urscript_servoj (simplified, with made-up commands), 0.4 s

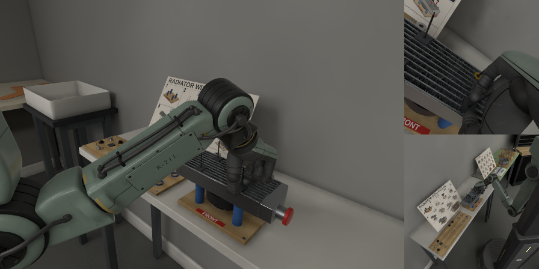R joints -26 0 120 15 -86 -21, 459 266 104, -1 0 -100, 63 77 0, 8, tips 22 36 129, 24 73 131, 8 53 78, -13 51 69. Torso joints 735. Base. Camera 384 -228 445, -5 92 -39, 100 7 4
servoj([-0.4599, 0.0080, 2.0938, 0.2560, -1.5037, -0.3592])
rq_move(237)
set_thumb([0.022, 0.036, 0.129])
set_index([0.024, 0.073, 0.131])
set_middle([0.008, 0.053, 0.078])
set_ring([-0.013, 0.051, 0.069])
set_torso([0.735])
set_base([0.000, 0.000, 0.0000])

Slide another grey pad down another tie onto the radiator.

servoj([-0.4608, 0.0082, 2.0911, 0.2547, -1.5014, -0.3589])
rq_move(233)
set_thumb([0.022, 0.035, 0.129])
set_index([0.024, 0.074, 0.131])
set_base([0.000, 0.000, 0.0003])
